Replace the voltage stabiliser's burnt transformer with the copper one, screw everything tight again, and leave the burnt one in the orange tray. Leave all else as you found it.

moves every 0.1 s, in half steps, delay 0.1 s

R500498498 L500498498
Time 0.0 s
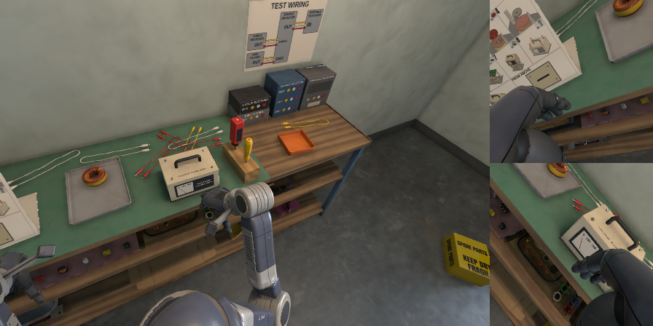C547 R492661344500600500428500570096t515488623i521606624m504606625r487607622l472604602e530671287 L385661298500600500572500430096t515512623i521394624m504394625r487393622l472396602e436665238

R500492498 L500494498
R500480498e500482500 L499480496e500482500
R501464496e500466498 L501464496e500464498
R501452496e500456502 L502452498e500454502
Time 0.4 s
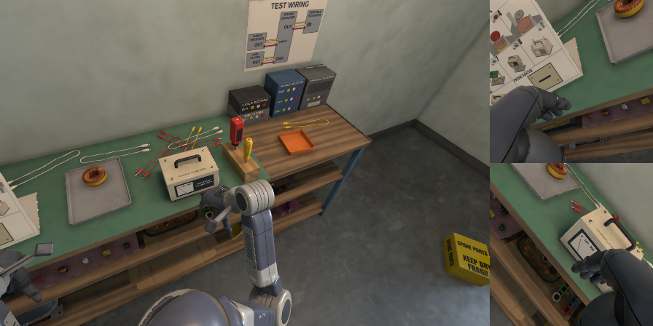C547 R492658344500600500428500570096t515488623i521606624m504606625r487607622l472604602e530670288 L385658298500600500572500430096t515512623i521394624m504394625r487393622l472396602e436663238

R499448496e504454507 L502450498e499454506
R500454498e503456504 L500454498e499458504
R500462498e500462498 L500462498e500462498
R500474498e494470489 L500474498e500468492
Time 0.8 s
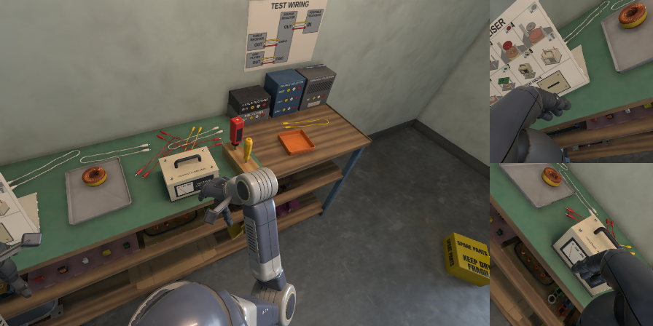C547 R492648344500600500428500570096t515488623i521606624m504606625r487607622l472604602e531660288 L385648298500600500572500430096t515512623i521394624m504394625r487393622l472396602e436654239

hold
hold
hold
hold
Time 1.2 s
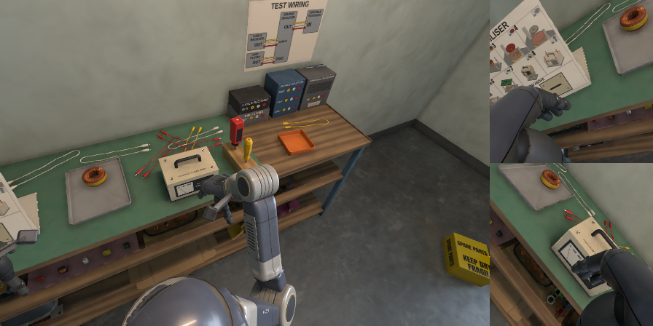C547 R492646344500600500428500570096t515488623i521606624m504606625r487607622l472604602e530656287 L385646298500600500572500430096t515512623i521394624m504394625r487393622l472396602e436650237

hold
R476480491t500505501i500495501m500494500r500494500l500496502 L478498470512504508500
R448462484t500512501i500488501m500488500r500488500l500491505 L454496442521510514500
R429450480t500508501i500493501m500488500r500489500 L436496423528512519500
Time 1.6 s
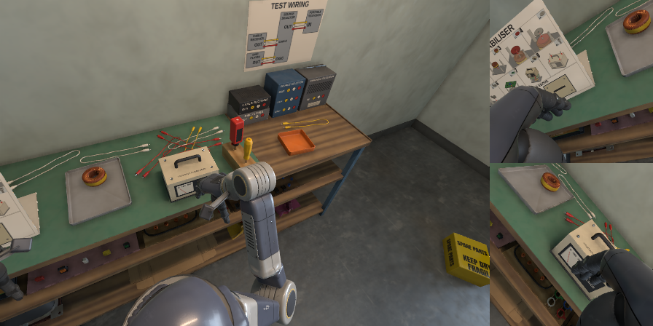C547 R488643343500600500428500569096t515491624i521602625m504603625r488603622l472602604e530655289 L382646295496600505570507429096t515512623i521394624m504394625r487393622l472396602e435652236

R420446477t500505500i500496500m500495500r500495500e509450565 L428496415531514522500
R418446478t500504500i500498500r500498500e527426564 L425498413531514524500
R420448477t500515501i500492501m500498500e533406565 L427498413533514524500
R416454476t500503500i500499500m500499500e525396564 L427498413533516524500
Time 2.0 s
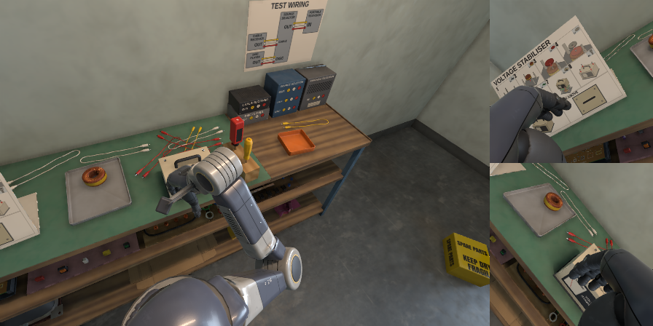C547 R469630338500600500428500569076t515503625i521593626m504594625r488594622l472595607e535638306 L364645276480592533557538427096t515512623i521394624m504394625r487393622l472396602e426668213

R411462475500500502500t500497500e512390561 L428496415531516522500
R411472475i500502499e488404560 L428498419531514522500
R411480473e459432559 L405502395536508517500
R516496487502500498500e518524476 L491504486497496495500 B500500500
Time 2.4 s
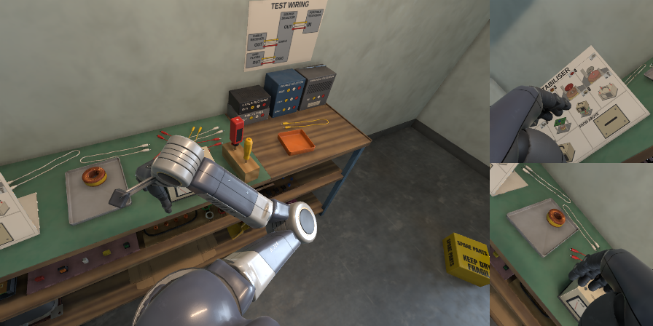C547 R455626337500600499429501570077t515501625i521593625m504593625r488594622l472595607e536620316 L359642272471581551537559428096t515512623i521394624m504394625r488393622l474395602e421673194

R551498488504500497500 Ll499501500 B500502501
L484516483482484489500l498501501 B500502499
hold
hold
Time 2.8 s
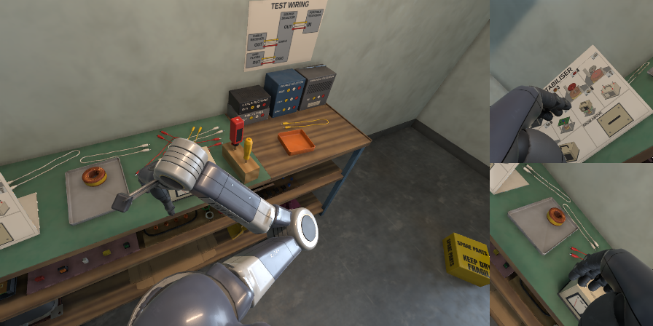C547 R459625335501600500428500570078t515500625i521593625m504594625r488594622l472595607e537622315 L358643270466584543542554427096t515512623i521394624m504394625r488393622l474395602e421674193

L493504495
L495504495
L495504495l498500500
L495504497
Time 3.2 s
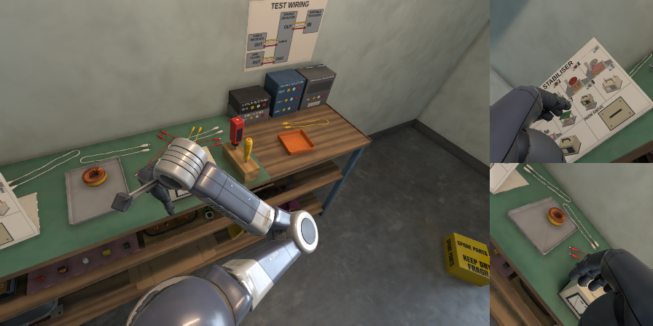C547 R459626335501600500428501570078t515500625i521593625m504594625r488594622l472595607e537623314 L358643270467584543543554427096t515512623i521394624m504394625r488393622l473395602e421673195

L498506498
L500506498
L500504500
L500504500
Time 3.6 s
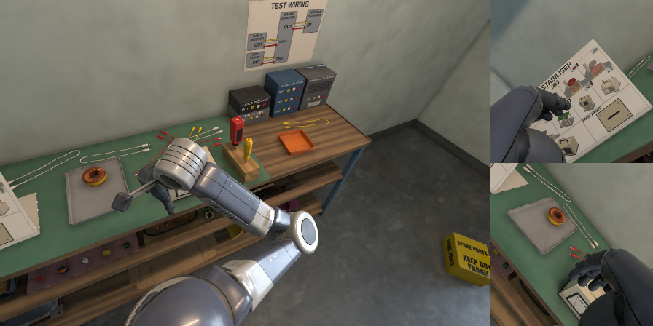C547 R459626336501600500429501570078t515500625i521593625m504594625r488594622l472595607e537623314 L359643270468584544543554427096t515512623i521394624m504394625r488393622l472395602e421673196

L502504502
L504504501
L516496507
L531488514503504495500
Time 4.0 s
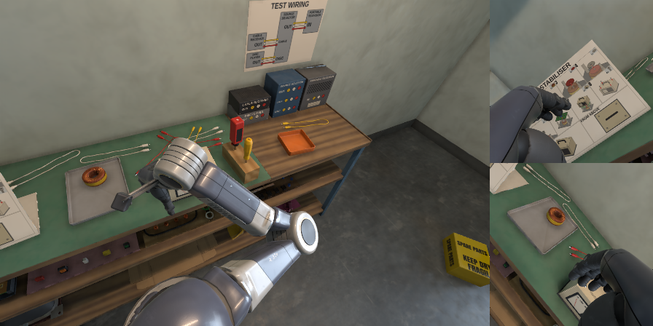C547 R459626336501600500429501570078t515500625i521593625m504594625r488594622l472595607e538623314 L360643271470585544543553427096t515512623i521394624m504394625r488393622l472395602e422673196

L542482518
L545480520
L540480516
L533484514
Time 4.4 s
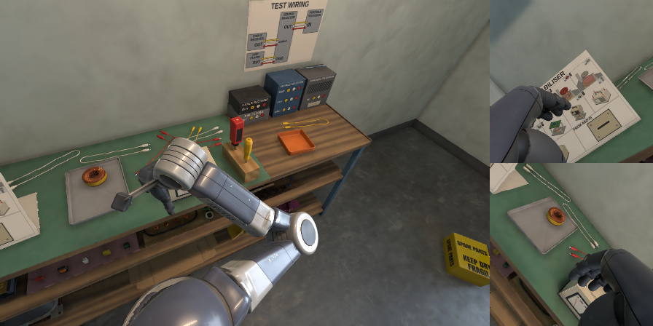C547 R459626336501600500429501570078t515500625i521593625m504594625r488594622l472595607e538623313 L368640275471584546543554427096t515512623i521394624m504394625r488393622l472395602e423673198

L520490506
L508496500
hold
hold
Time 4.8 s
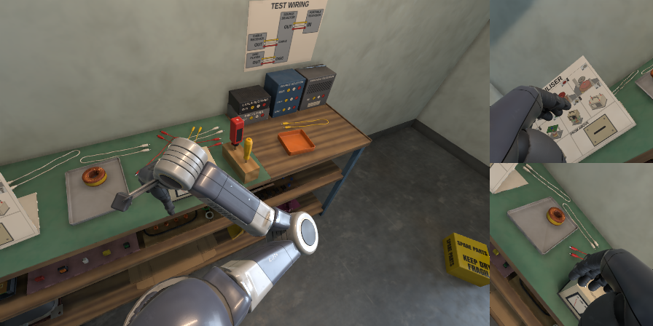C547 R459626336501600500429501570078t515500625i521593625m504594625r488594622l472595607e538623313 L372638276472584546543554427096t515512623i521394624m504394625r488393622l472395602e424672200

hold
hold
L499498496
L499498494
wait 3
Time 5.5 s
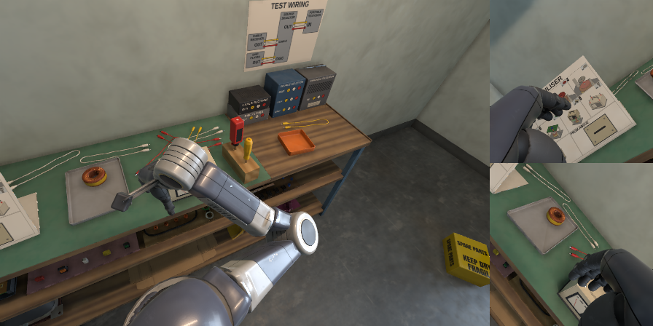C547 R459626336501600500429501570078t515500625i521593625m504594625r488594622l472595607e538623313 L371638276472584546543554427096t515512623i521394624m504394625r488393622l472395602e424672200

B501497499
B503491497
B505483494
B507474491
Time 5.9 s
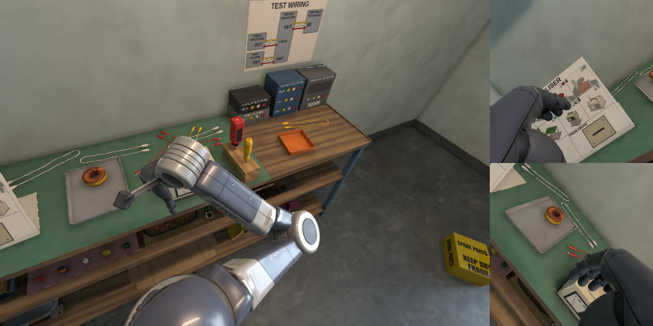C547 R460625337501600500429501570078t515500625i521593625m504594625r488594622l472595607e539623315 L373638278472584546542554427096t515512623i521394624m504394625r488393622l472395602e425672202

B509467488
B511461486
B512455484
B514449482
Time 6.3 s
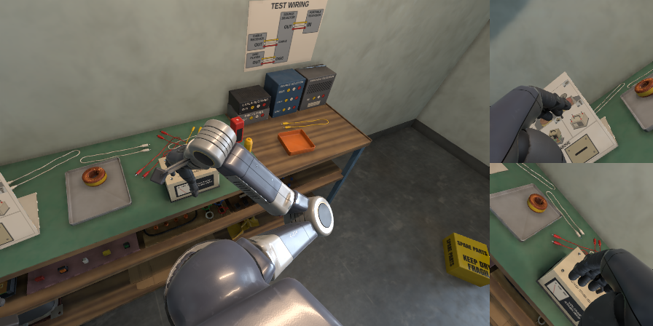C547 R473626352501600500432501573078t515500625i521593625m504594625r488594622l472595607e549623325 L383638296474584547540554425096t515512623i521394624m504394625r488393622l472395602e431672216

B515444480
B516441478
B516438477
B517436477
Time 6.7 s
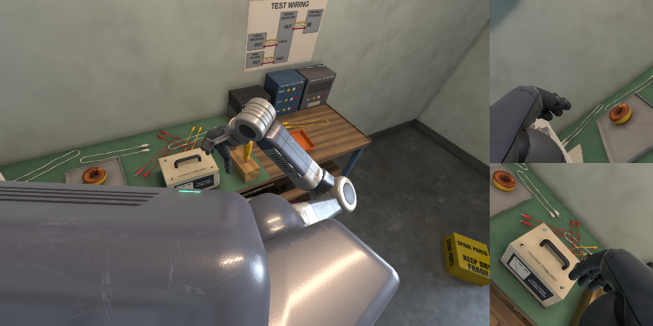C547 R495626374501600500437501577078t515500625i521593625m504594625r488594622l472595607e569623341 L402638324477584548535554423096t515512623i521394624m504394625r488393622l472395602e444672240

B517435477
B517436477
B517437477
B517439478
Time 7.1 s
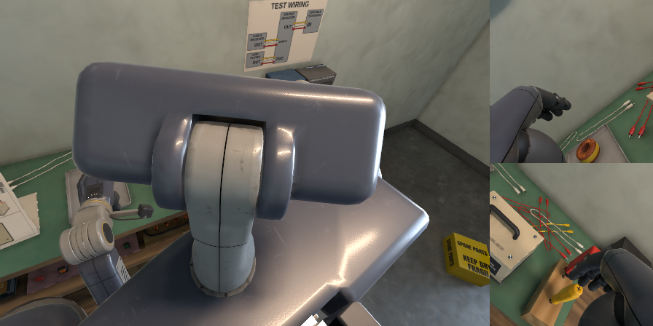C547 R526626399501600500443501582078t515500625i521593625m504594625r488594622l472595607e599623363 L429638357481584550528554420096t515512623i521394624m504394625r488393622l472395602e466672273

B516441479
B515445480
B513451482
B512457484
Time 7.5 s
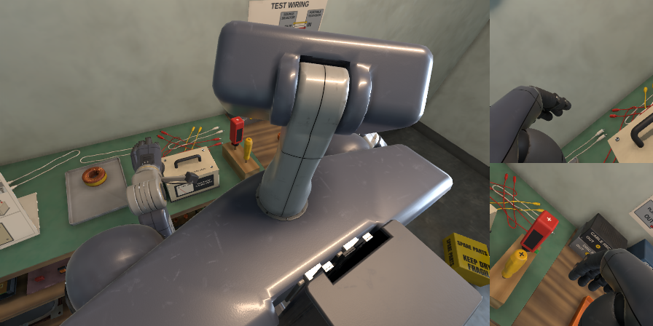C547 R550626418500600499448501585078t515500625i521593625m504594625r488594622l472595607e621623376 L451638381484585551523553419096t515512623i521394624m504394625r488393622l472395602e482672294

B510462487
B509469489
B507477491
B504484494
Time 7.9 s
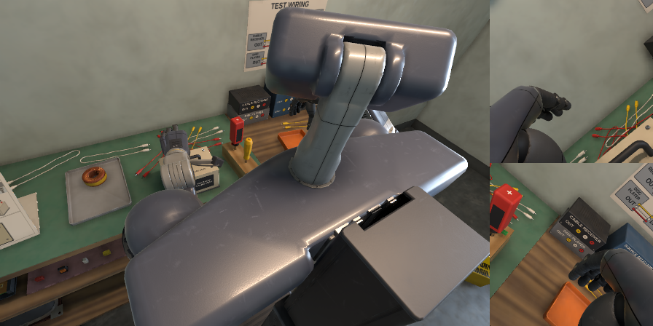C547 R563626426500600500451501587078t515500625i521593625m504594625r488594622l472595607e631623382 L463638393486584552521554418096t515512623i521394624m504394625r488393622l472395602e491672305

B502492497
hold
hold
hold
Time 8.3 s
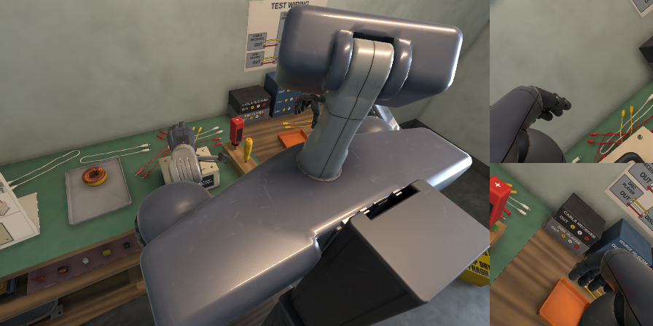C547 R566626428501600500452501587078t515500625i521593625m504594625r488594622l472595607e635623384 L465638396486584552520554418096t515512623i521394624m504394625r488393622l472395602e494672308

hold
hold
hold
hold
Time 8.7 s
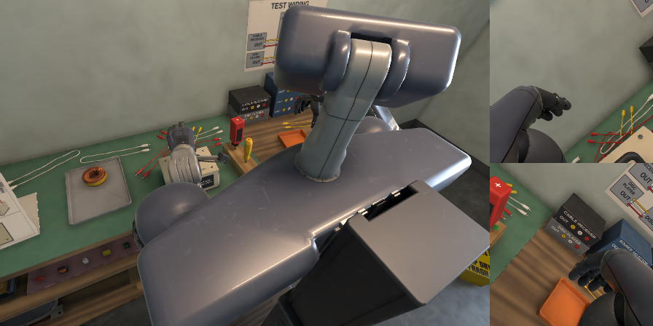C547 R566626428501600500452501588078t515500625i521593625m504594625r488594622l472595607e635623384 L466638396486584552520554418096t515512623i521394624m504394625r488393622l472395602e494672308

hold
R469496510 L470500484506502501500
R440494524 L441500471513504502500
R419490533 L419500461517506503500
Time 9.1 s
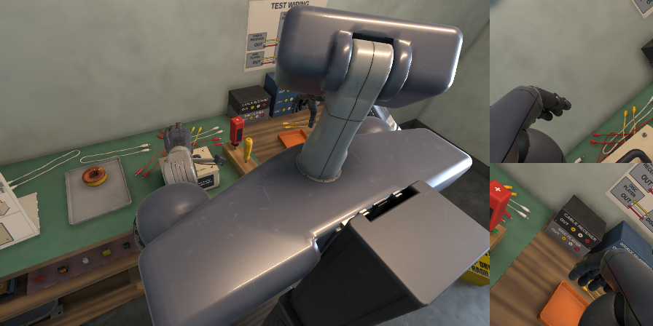C547 R560625431501600499452501587078t515500625i521593625m504594625r488594622l472595607e632620391 L460638393486582556518557420096t515512623i521394624m504394625r488393622l472395602e490673304

R409488537 L408500457521506504500
R407490537e441460573 L407500453521506504500
R411492536502496502500e439464561 L409500453521506502500
R423492532502478502500 L412500448523506502500
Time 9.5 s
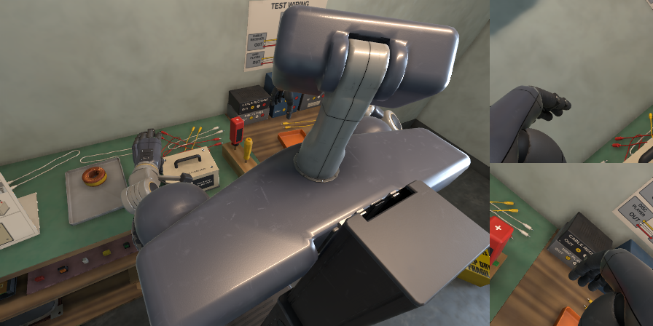C547 R542624439501600499451501587078t515500625i521593625m504594625r488594622l472595607e623614404 L442638386487574566514568428096t515512623i521394624m504394625r488393622l472395602e485674294

R436494527500460502500 L419502445519504502500
R456498517500456500500 L441502453502500500500
R473498509502458502500 L464500462482494493500
R479498508500462502500 L473500469471490489500
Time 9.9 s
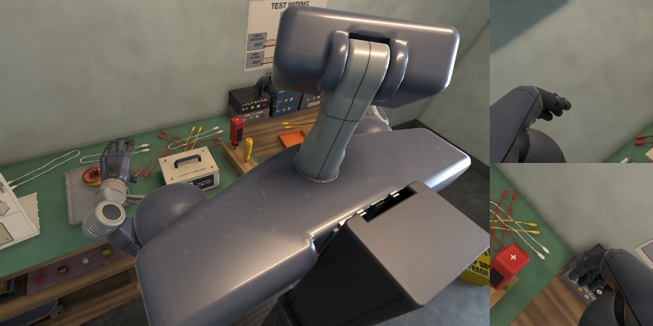C547 R530623444501600500429501571078t515500625i521593625m504594625r488594622l472595607e613612411 L426638375488569571513572432096t515512623i521394624m504394625r488393622l472395602e487674302

R481498508500464502500 L473498467469488490500
R479498506500462500500 L472500463467486488500
R475498507500458500500e478498513 L473502458465486487500
R475498507500458502500e476496513 L475502456465486487500
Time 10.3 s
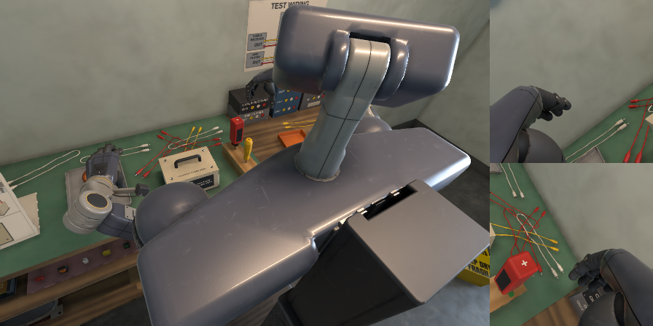C547 R524623447501600500410501543078t515500625i521593625m504594625r488594622l472595607e608614414 L419639366489587548528550418096t515512623i521394624m504394625r488393622l472395602e475666331

R477498509500458502500 L475502456465488489500e427482513
R481498508500464500500 L478500464472490491500e424504456
R482498504502470500500 L482500471478490492500e429516420
R484498503502474500500 L487504474482492493500e435514409
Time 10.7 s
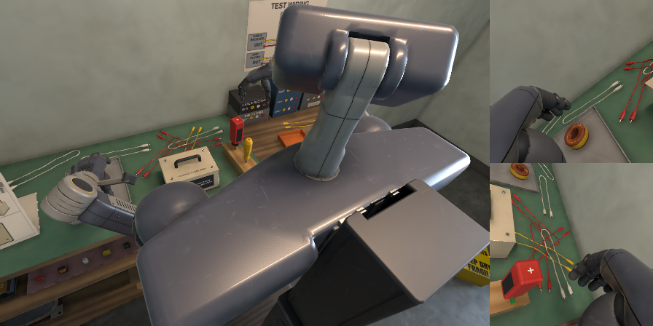C547 R520623449500600500402500519078t515500625i521593625m504594625r488594622l472595607e604613416 L415640358492595529537530412096t515512623i521394624m504394625r488393622l472395602e463664330

R486498503500474500500 L489504476482494493500e437504411
R487500505500474500500 L489504478482494493500e440494414
R483500507500472500500 L487502478482494493500e440484416
R475498509500458500500 L484504473478492492500e432472408
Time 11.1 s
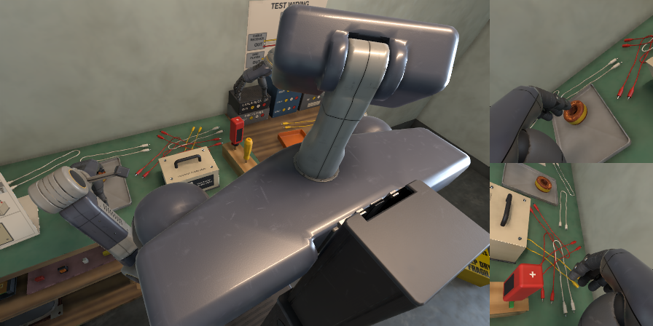C547 R516623450500600500400500496078t515500625i521593625m504594625r488594622l472595607e597612419 L412641352496599513544514411096t515512623i521394624m504394625r488393622l472395602e446664306

R468498513500444500500 L481506467474490491500e432458404
R469498510500448500500 L487506474482492493500e456468435
R477498507500460502500 Le485488476
R491498504500478502500
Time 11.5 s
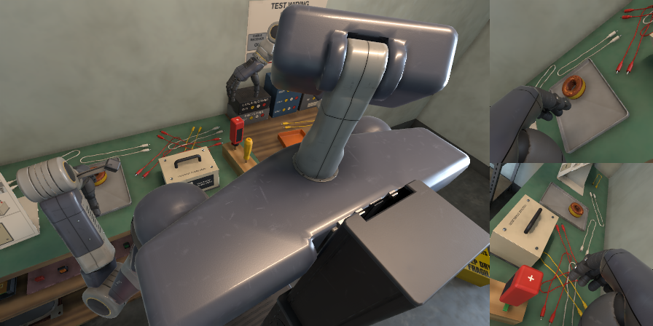C547 R510623453500600500409500460078t515500625i521593625m504594625r488594622l472595607e584607423 L409642347500600500549500413096t515512623i521394624m504394625r488393622l472395602e436658292

hold
hold
R502500498502500500500
R502500498
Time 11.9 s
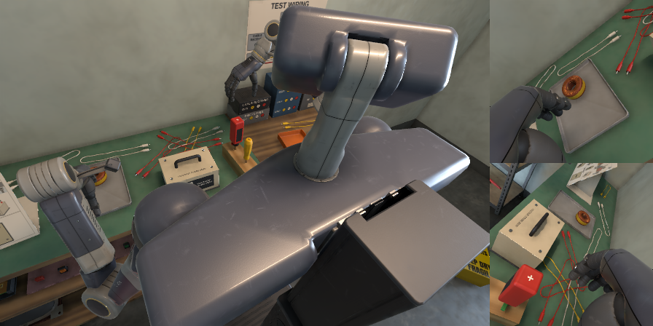C547 R510623453499600500410499457078t515500625i521593625m504594625r488594622l472595607e583606423 L409642347500600501549500413096t515512623i521394624m504394625r488393622l472395602e436658292

hold
hold
hold
R504498497 L504498499
hold
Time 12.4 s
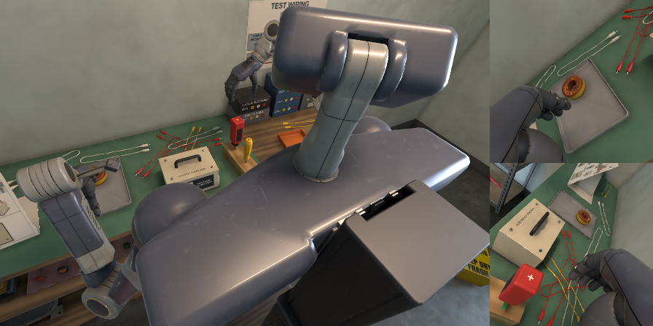C547 R510623453500600500410500457078t515500625i521593625m504594625r488594622l472595607e583606423 L409642347500600501549500413096t515512623i521394624m504394625r488393622l472395602e436658292

hold
hold
R492514469496494503500
R481530438495488507500
R480544431496486509500
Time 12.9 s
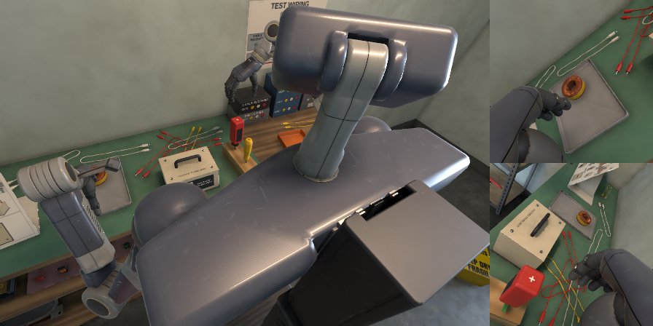C547 R509624451499600499411499455078t515500625i521593625m504594625r488594622l472595607e583608423 L409642347500600501549500413096t515512623i521394624m504394625r488393622l472395602e436658292

R481550438495488507500
R488560460495492505500e507548486
R496570480e509542486
R500574492e509542484
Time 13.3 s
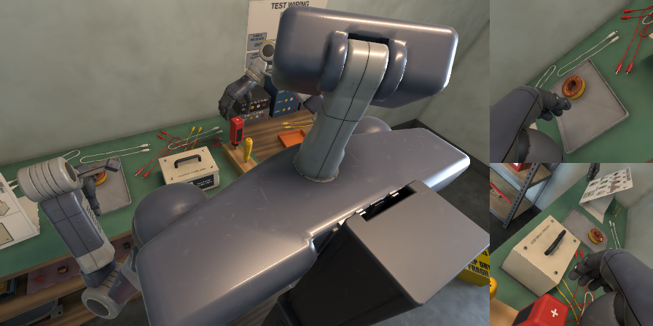C547 R504635438494600496415493448078t515500625i521593625m504594625r488594622l472595607e585620420 L409642347500600501549500413096t515512623i521394624m504394625r488393622l472395602e436658292

R502572498e505540485
R502564498e503534485
R500556498e502528487
R500540498
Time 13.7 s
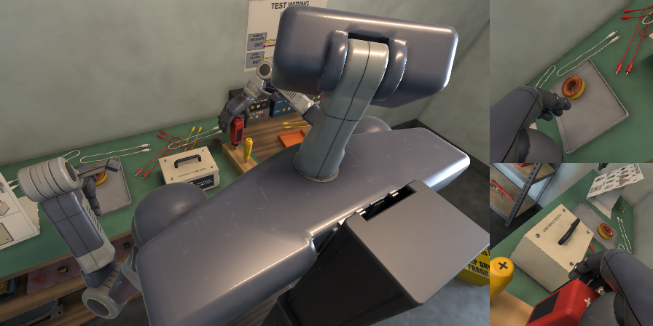C547 R504651437494600495415492448078t515500625i521593625m504594625r488594622l472595607e587629416 L409642347500600501549500413096t515512623i521394624m504394625r488393622l472395602e436658292

R502526498
R502512498
hold
hold
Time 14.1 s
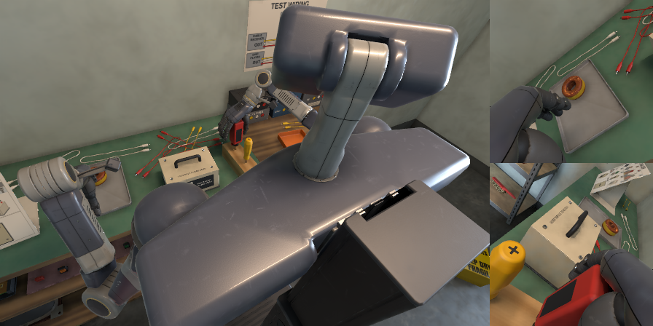C547 R504658437494600495415492447078t515500625i521593625m504594625r488594622l472595607e587632415 L409642347500600501549500413096t515512623i521394624m504394625r488393622l472395602e436658292

hold
hold
Rt500500499
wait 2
R500500500
hold
Rt500507501i500495500m500496500r500496500l501498501
R502498498t500508501i500494500m500495500r500495500l501497501
